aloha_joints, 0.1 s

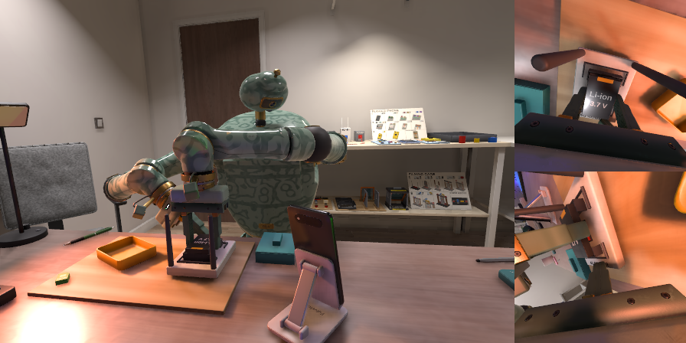R joints 87 47 -58 112 115 -71 85, 582 -78 42, 14 75 -65, -11 -64 -76, 0. L joints 123 -7 -91 51 135 -114 96, 649 -53 54, 0 -1 -100, 0 -100 1, 49. Torso joints 75. Base. Camera 1174 176 301, -97 -19 -17, -19 98 -4
[2.145, -0.115, -1.592, 0.898, 2.360, -1.986, 1.672, 0.45, 1.516, 0.823, -1.020, 1.953, 2.002, -1.231, 1.476, 0.00, 0.075, 0.000, 0.000, 0.000]

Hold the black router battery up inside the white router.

[2.160, -0.125, -1.586, 0.873, 2.382, -2.010, 1.669, 0.32, 1.513, 0.816, -1.035, 1.942, 1.996, -1.244, 1.478, 0.00, 0.074, 0.000, 0.000, 0.000]
